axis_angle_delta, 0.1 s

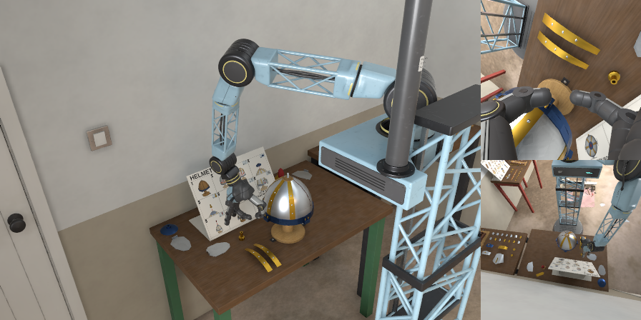R 549 205 149, -36 -23 -90, 83 37 -42, 25, tips 0 -25 158, 30 124 157, 0 23 160, -30 125 157. Base. Camera -583 1009 1200, 73 -48 -49, -58 -81 -6

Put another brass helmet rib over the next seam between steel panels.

position: -1.8 1.6 -1.8; rotation: 0.41 -0.11 0.91 14.4; gripper: 2.5; thumb: 0.0 0.0 0.0; index: 0.0 0.0 0.0; middle: 0.0 0.0 0.0; ring: 0.0 0.0 0.0
